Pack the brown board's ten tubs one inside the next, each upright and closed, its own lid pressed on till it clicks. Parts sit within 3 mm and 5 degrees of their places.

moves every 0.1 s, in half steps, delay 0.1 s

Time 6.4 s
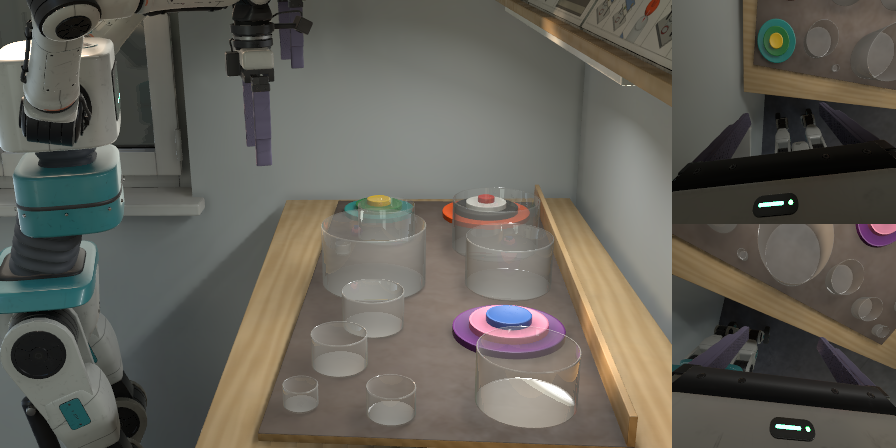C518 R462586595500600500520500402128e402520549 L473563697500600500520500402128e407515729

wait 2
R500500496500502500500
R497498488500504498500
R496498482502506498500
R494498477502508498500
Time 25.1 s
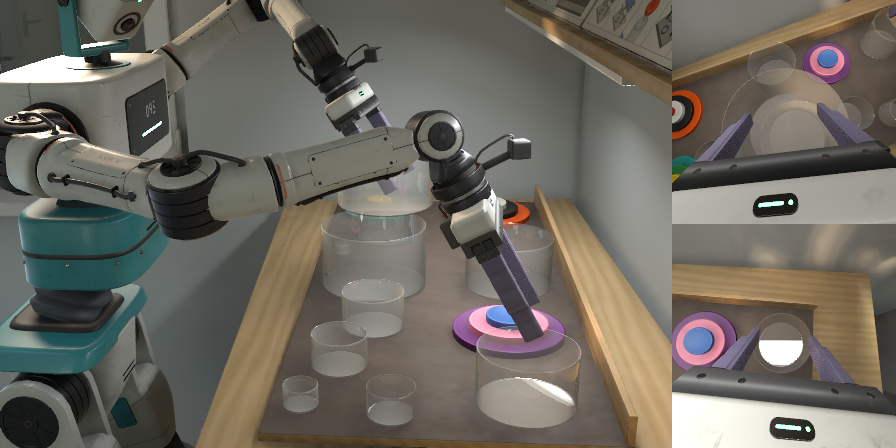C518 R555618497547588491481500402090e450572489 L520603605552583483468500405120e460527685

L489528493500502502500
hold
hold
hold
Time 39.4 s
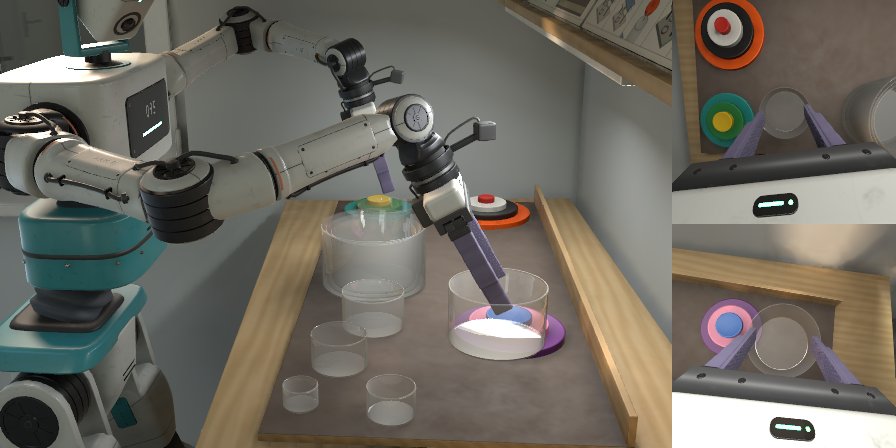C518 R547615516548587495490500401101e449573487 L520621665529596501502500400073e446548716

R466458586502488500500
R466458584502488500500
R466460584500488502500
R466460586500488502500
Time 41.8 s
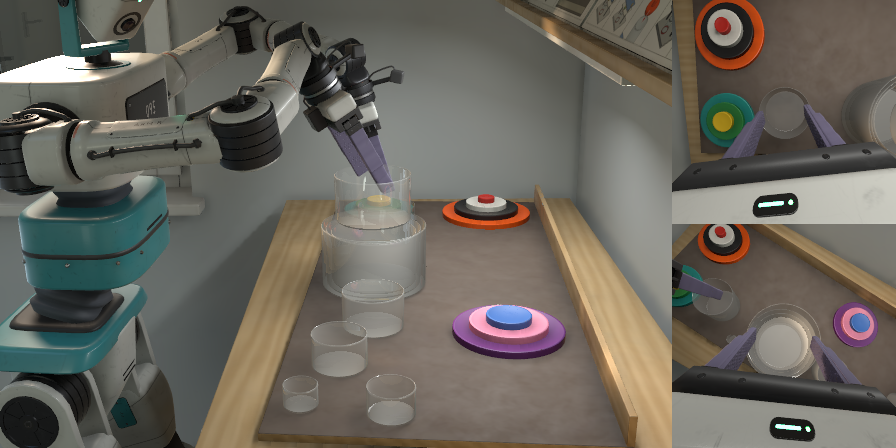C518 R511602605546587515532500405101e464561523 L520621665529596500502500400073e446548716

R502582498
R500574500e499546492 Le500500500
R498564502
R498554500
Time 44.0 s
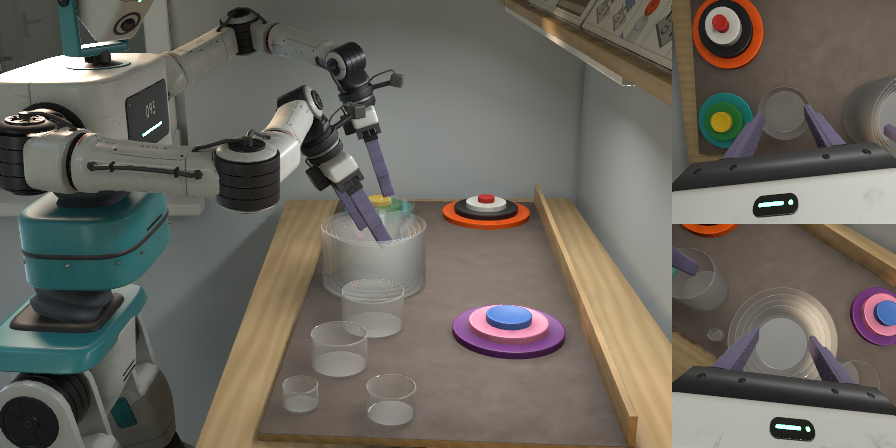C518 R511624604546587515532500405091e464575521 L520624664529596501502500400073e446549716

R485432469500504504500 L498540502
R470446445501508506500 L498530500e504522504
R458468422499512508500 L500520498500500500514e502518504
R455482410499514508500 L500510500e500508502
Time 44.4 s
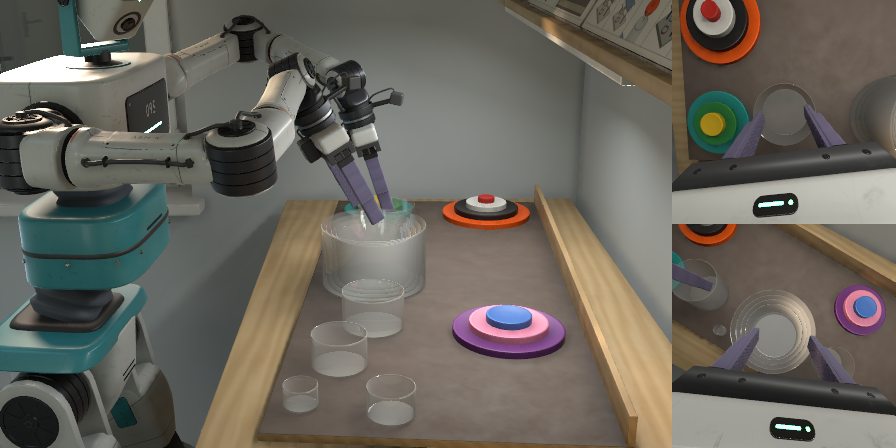C518 R506612595544589513527501404091e463568516 L519632665529596501502500400073e447552716

R453488408499516508500 Le498502502
R451490408499516510500
R451492408497514510500
R453494408497514510500
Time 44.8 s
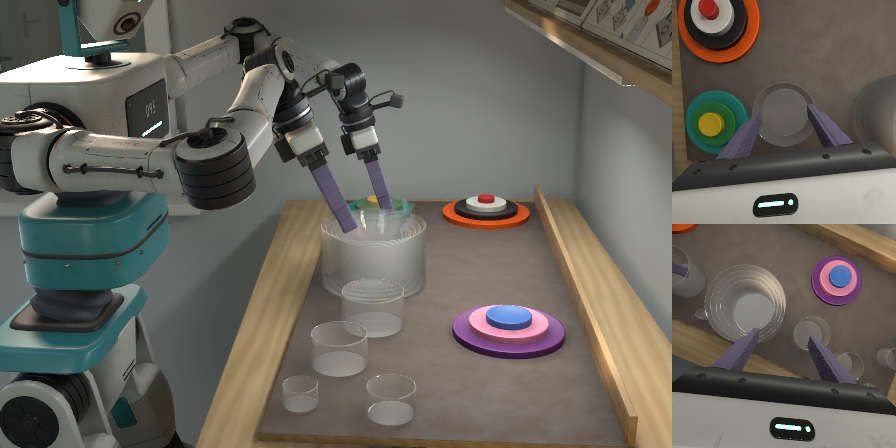C518 R495609575540591508516502401091e457567500 L519633665529596500502500400085e447554716

R453498408497516510500
R451500406499516510500
R451504406499516510500
R451506408499516510500
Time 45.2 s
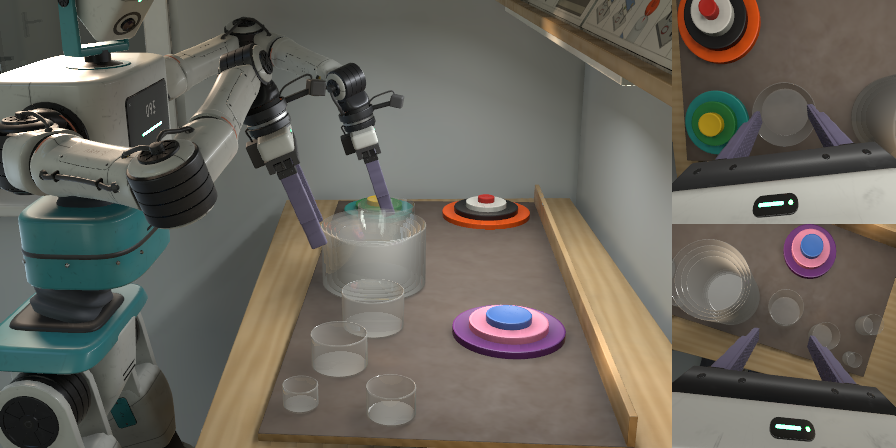C518 R485608555535594504505502400091e446567484 L519633665529596501502500400085e447554716

R451508408497516510500 L500496500
R453510412497514510500 L500478496
R456510420499512510500 L499456490
R463510433499510508500 L496436478500504500500
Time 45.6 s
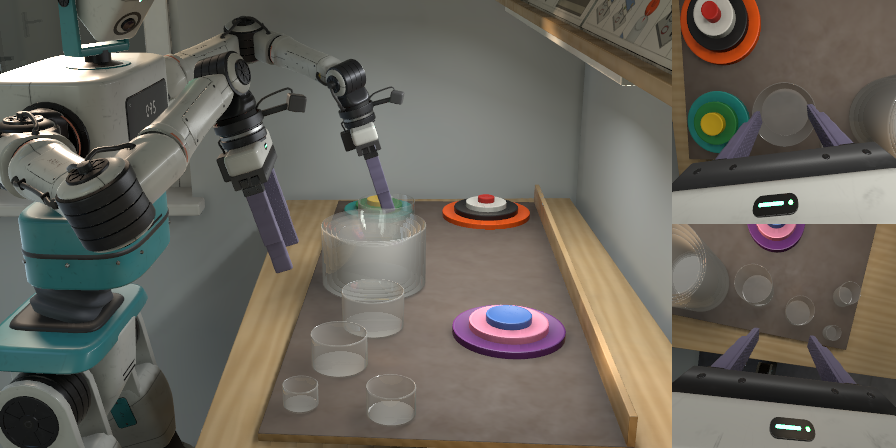C518 R474610535528596499494501400091e431568471 L519629664529596501502500400085e447553716

R475508450499508506500 L495424466500506500500
R488504475 L494416456500508500500
L493414452500508500500
L493416448500508500500e511456471
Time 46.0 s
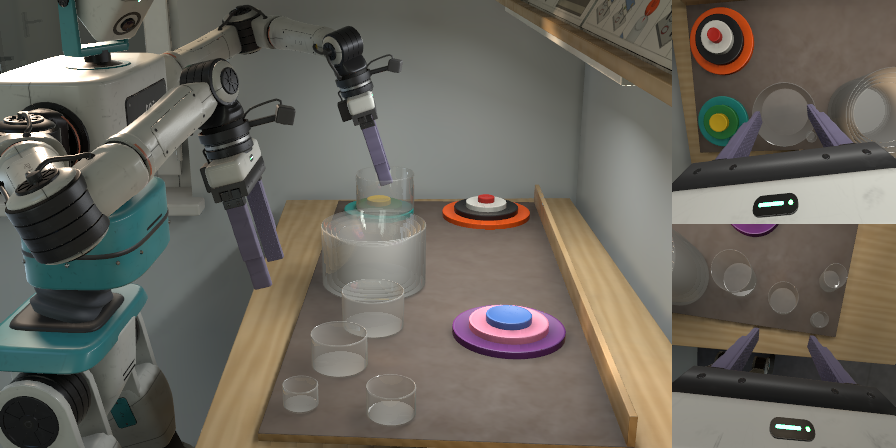C518 R469611526525597498489501401091e420569465 L518612656529596499497500400085e448548714

R500500500 L490422443500510500500
L489442429500512500500
R500500500500502500500 L486468415500516500500
L485484407500516500500
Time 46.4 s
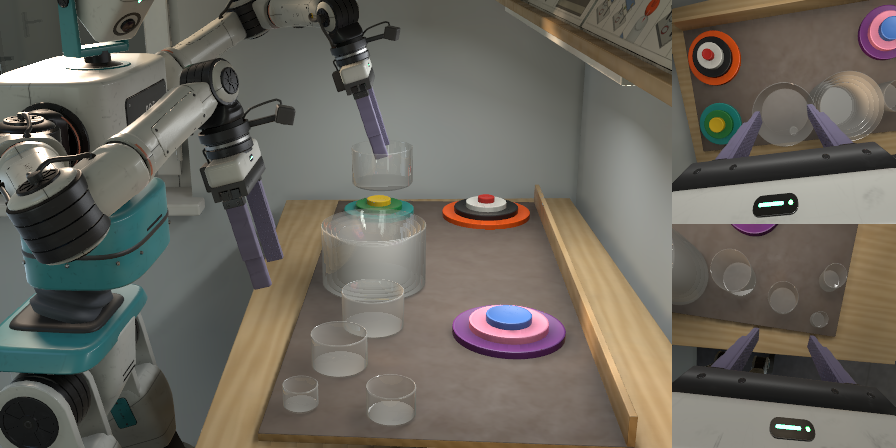C518 R469611526525597498489500401091e420569465 L516597642529596497489500401085e452539706

L486492403500516500500e533474445
L484498401500518500500e530476441
L484502403498518500500e530484439
L485508407498516500500e528490441
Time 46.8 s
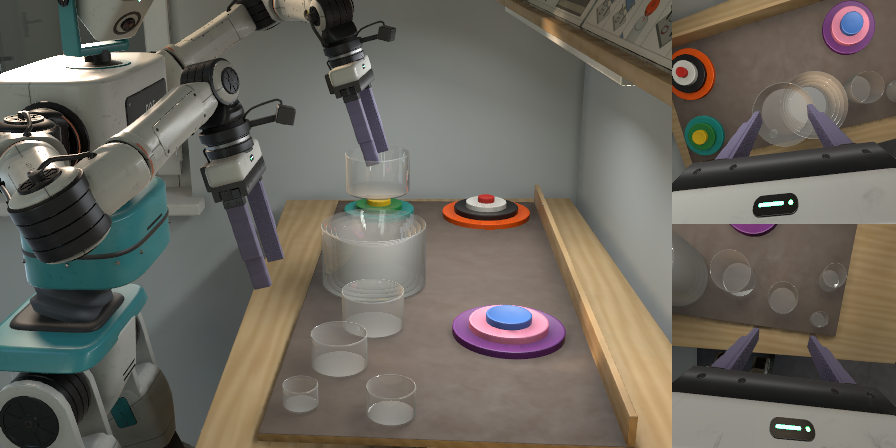C518 R469612526524597497488500401091e420569465 L512596620528596493476501403085e459533694

L488516417500514500500e527494443
L490528443500510500500
L495534470498506500500
L499524490
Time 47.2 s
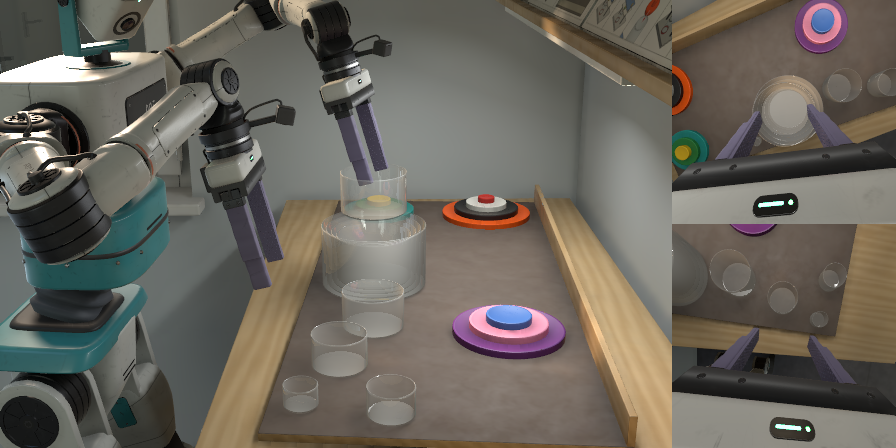C518 R469611526525597497488500401091e420569465 L510601605527596491467501406085e465532682

L500508498
hold
hold
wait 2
L500536500
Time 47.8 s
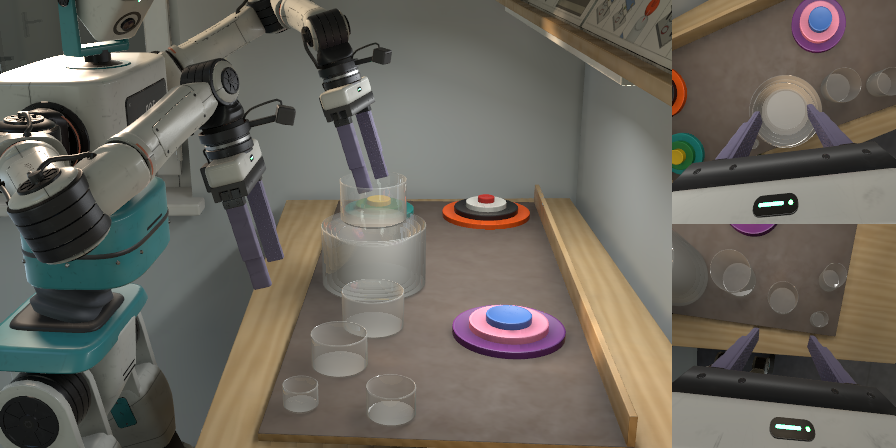C518 R469611526525597497488500401091e420569465 L510603604527596490466500406085e466533681

L500574500
L500582500
L500572500e512522495
L498562500
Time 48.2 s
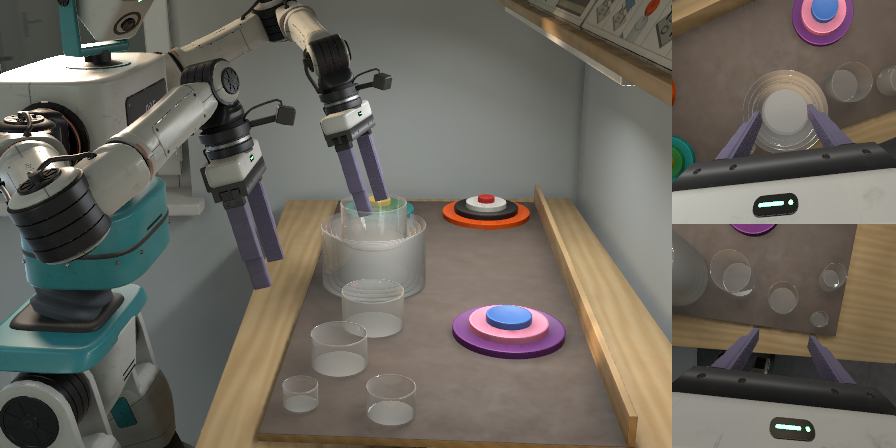C518 R470611526524597497488500401091e420569465 L510615604527596490466500406085e468539681

L498552500
L500540500
L500528500
L500514500
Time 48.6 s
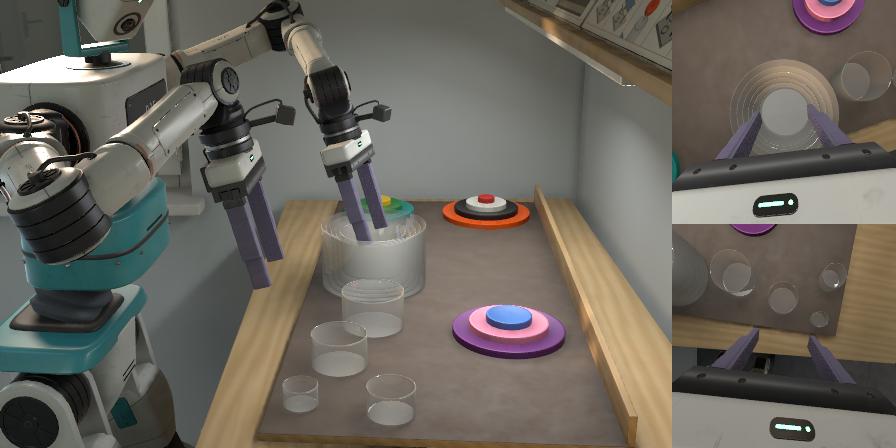C518 R469611526525597497488500401091e420569465 L510627604527596490466500406085e470543680

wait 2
L500500500500500500490
L500500500500500500490
L502500500500500500490
hold
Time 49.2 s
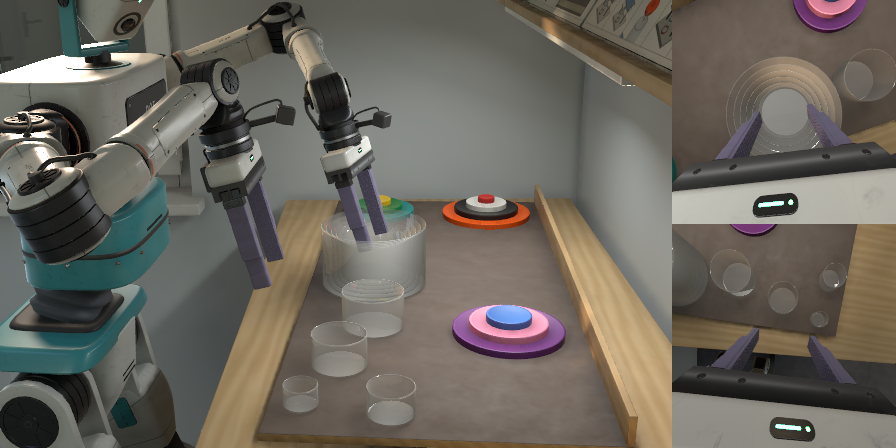C518 R469611526525597497488500401091e420569465 L510629604527596490466500406085e471544680

L500500500
L500500500500500500510
hold
hold
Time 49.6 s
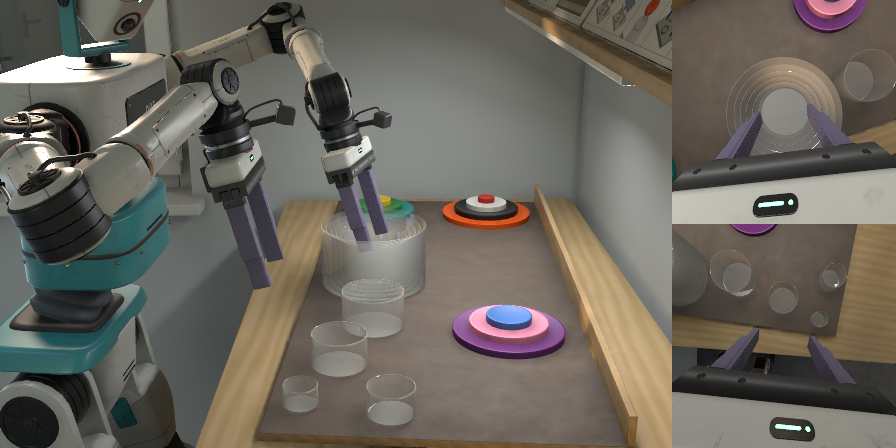C518 R469611526525597497488500401091e420569465 L510629604527596490466500406084e471544680

L500500500500500500490
hold
hold
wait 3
R511482507500498500463 L498476500
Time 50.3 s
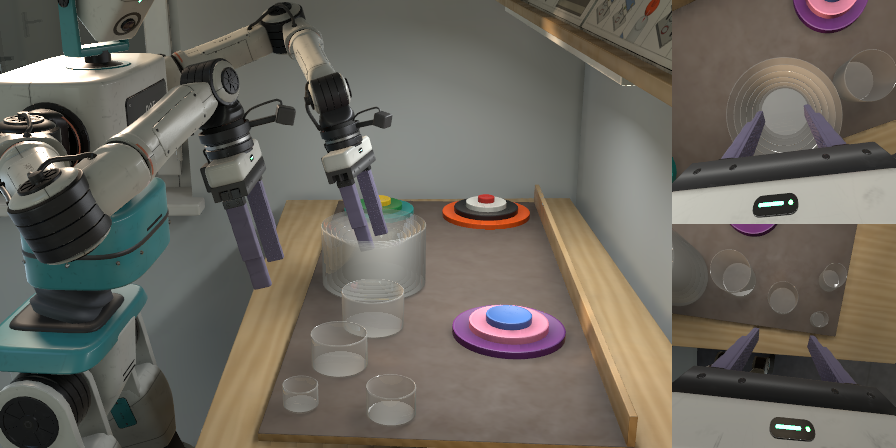C518 R469611526525597497488500401091e420569465 L510629604527596490466500406074e471544680

R524470520500496498500 L500452502
R546480542500492498500 L512434515500498498500
R566500558500488498500 L525430534500494496500
R577512567500488498500 L544450558499488494500
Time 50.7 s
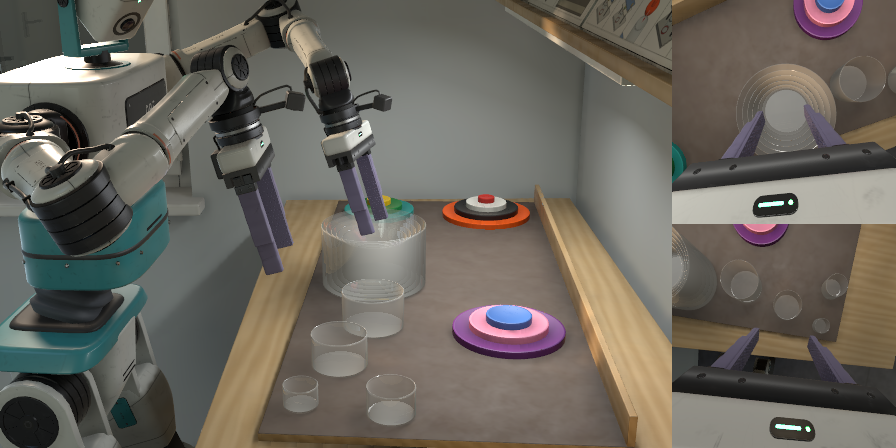C518 R475607531525597498492500400091e428568469 L511620605528595490467500406074e469540682

R579520571500488496500 L558472577499484494482e478496542
R581526570499486494500 L565484586501484492500e478500542
R579530569501486494500 L565488586501484492500e482506538
R575534565502488496500 L565490586499482492500e483512536
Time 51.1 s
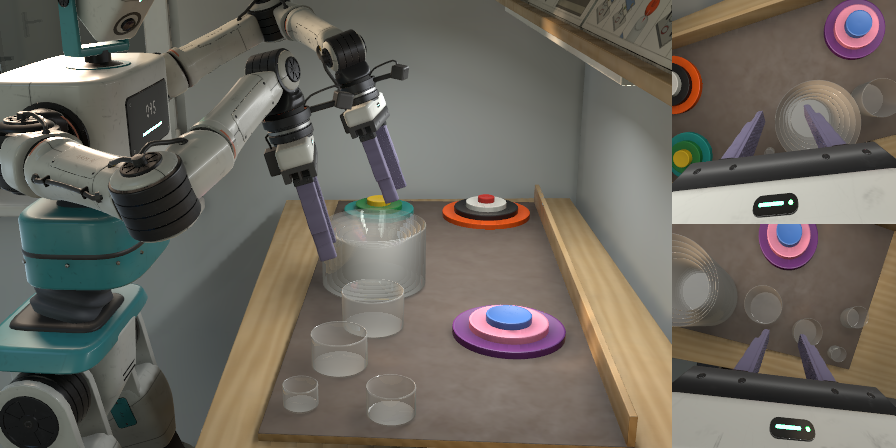C518 R492611546527596500502499400054e444569481 L522611621534594493477501403074e464539691

R568540560502490496500 L567494588501482492500e485512532
R548544541502492496500 L565500588501484490500e489514527
R526544522 L565504588501484490500
R509528507500498498500 L565508586499482492500
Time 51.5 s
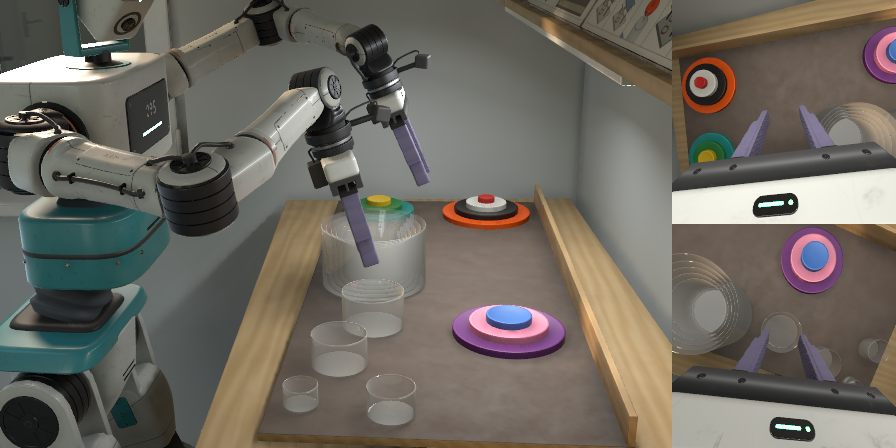C518 R506620558528596503509500400054e453573492 L537610640540592498490502401056e460542698

R502508502 L565512586499482492500
L565514586501484490500
L563514586501484490500
L563516586501482490500
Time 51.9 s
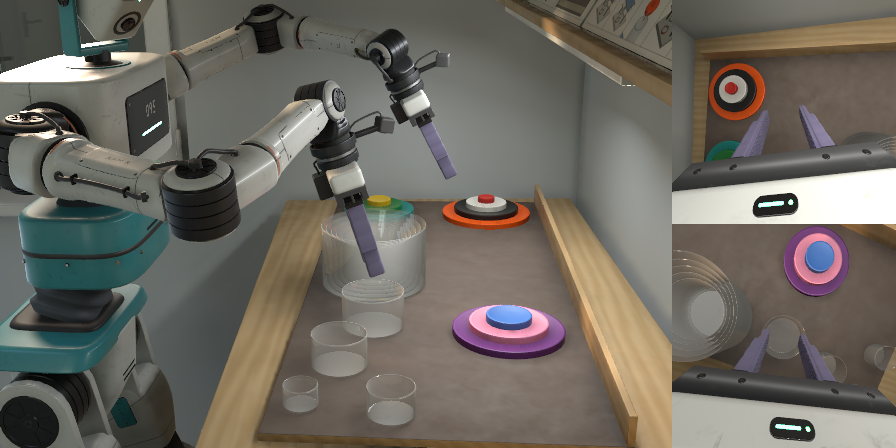C518 R507623560529596503510500401054e453575493 L551613660545589503503502400056e460547702

L563518588501482490500e510516495
L563522586499484492500e513518491
L563522584499484492500
L560526580501484490500
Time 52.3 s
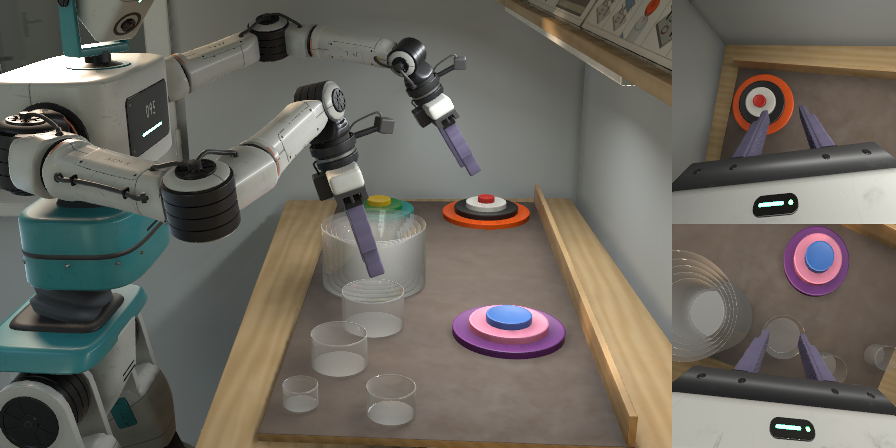C518 R507623559529596503510500401054e453575493 L565617679550586509516501401056e462551701

L555528571501486490500
L539534550501490494500
L523538526500494496500
L509526509
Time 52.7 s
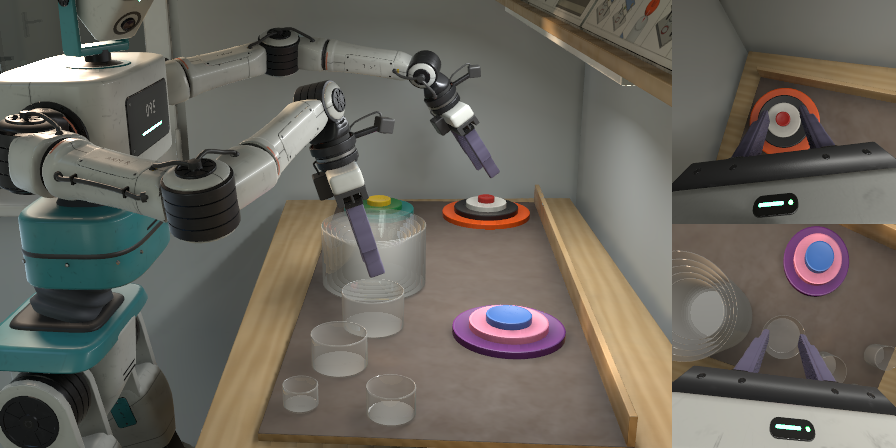C518 R507623559529596503510500401054e453575493 L576624695553583515526500403056e467558697

hold
hold
hold
L502500500
